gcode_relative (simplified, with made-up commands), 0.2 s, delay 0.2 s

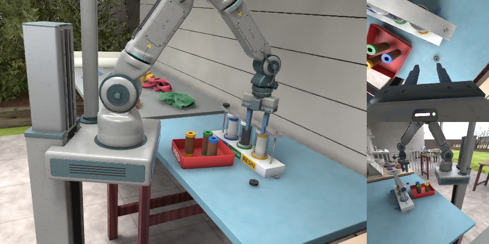R 505 99 188, -1 0 -100, 82 -57 -1, 45. Base. Camera 240 -913 557, 1 94 -34, 100 1 7

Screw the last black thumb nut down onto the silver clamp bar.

G91 G1 X3.2 Y-18.0 Z-27.4 A0.1 B0.0 C7.6 S44.8
